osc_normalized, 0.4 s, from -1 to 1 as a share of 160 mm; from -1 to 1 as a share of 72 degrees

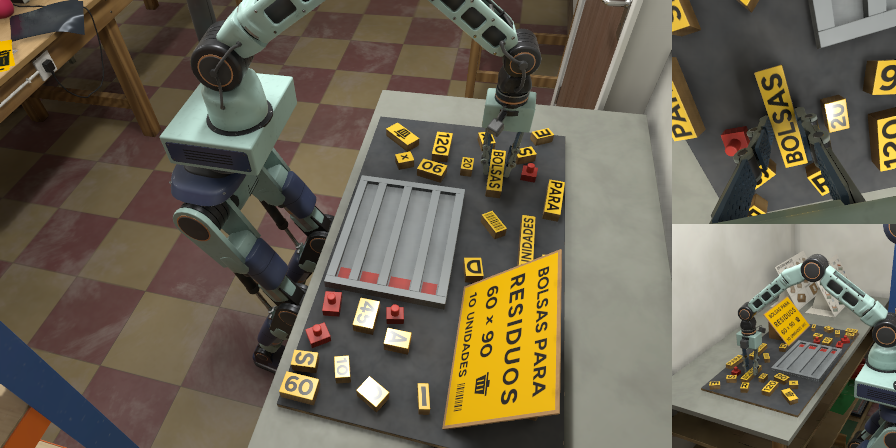R 599 81 47, 0 0 -100, -100 0 0, 31. Base. Camera 558 -835 869, -24 61 -75, 96 28 -8

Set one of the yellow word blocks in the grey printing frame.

[-0.043, -0.082, 0.100, 0.000, 0.000, 0.000, 0.69, 0.000, 0.000, 0.000]
